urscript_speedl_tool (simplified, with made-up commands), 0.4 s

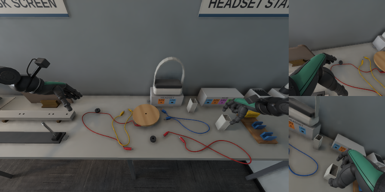R 414 422 337, -18 98 1, 11 1 99, 42, tips 15 8 124, 15 86 125, 6 44 74, -10 40 66, -21 39 60. L -319 345 356, 49 87 -12, 18 -23 -96, 96, tips 15 12 123, 21 -106 124, 4 -106 125, -13 -107 122, -28 -104 102. Base. Head 0 35. Camera 522, 0 66 75, 100 0 0

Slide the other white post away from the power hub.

right: speedl(in_tool([-0.009, -0.001, 0.051, 0.00, 0.00, 0.00]), a=5)
right: rq_move(143)
right: set_thumb([0.000, 0.000, 0.000])
right: set_index([0.000, 0.000, 0.000])
right: set_middle([0.000, 0.000, 0.000])
right: set_ring([0.000, 0.000, 0.000])
right: set_little([0.000, 0.000, 0.000])
left: speedl(in_tool([0.000, 0.000, 0.000, 0.00, 0.00, 0.00]), a=5)
left: rq_move(0)
left: set_thumb([0.000, 0.000, 0.000])
left: set_index([0.000, 0.000, 0.000])
left: set_middle([0.000, 0.000, 0.000])
left: set_ring([0.000, 0.000, 0.000])
left: set_little([0.000, 0.000, 0.000])
set_base([0.000, 0.000, 0.000])
set_head([0.00, 0.00])
